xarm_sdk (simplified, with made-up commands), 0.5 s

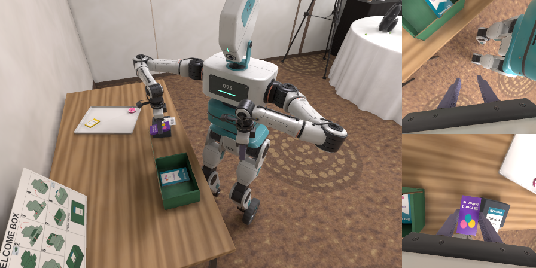R 309 -313 139, -11 -15 -98, -66 -72 19, 56. L 285 175 201, -17 0 -98, -93 -34 16, 50. Base. Camera 1016 448 953, -63 -43 -65, -56 83 0
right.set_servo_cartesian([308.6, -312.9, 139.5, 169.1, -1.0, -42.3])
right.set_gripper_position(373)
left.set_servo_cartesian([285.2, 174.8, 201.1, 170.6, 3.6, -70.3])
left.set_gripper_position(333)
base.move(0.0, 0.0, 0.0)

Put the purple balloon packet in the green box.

right.set_servo_cartesian([354.9, -196.7, 139.1, 170.5, -1.2, -40.5])
right.set_gripper_position(255)
left.set_servo_cartesian([285.2, 174.8, 201.2, 170.6, 3.5, -70.3])
base.move(-0.2, 0.0, 0.0)
